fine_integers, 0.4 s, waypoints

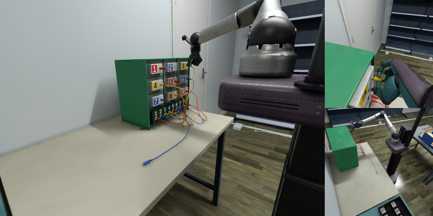R 577 -442 354, 52 -5 -85, -5 -100 3, 0, tips 17 35 106, 23 55 108, 7 45 63, -10 43 56, -22 42 51. Base. Camera -9 576 418, 61 -73 -31, -77 -63 -3
57730,-44240,35373,29788,-555,8397,45,1700,3459,10588,2318,5515,10757,657,4492,6264,-1009,4323,5563,-2198,4160,5053,0,0,0

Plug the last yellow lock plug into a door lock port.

57859,-44132,35373,29806,-541,8371,0,2124,5006,9732,2178,4187,9919,657,4478,6282,-1021,4292,5558,-2132,4094,5105,22,-1,3
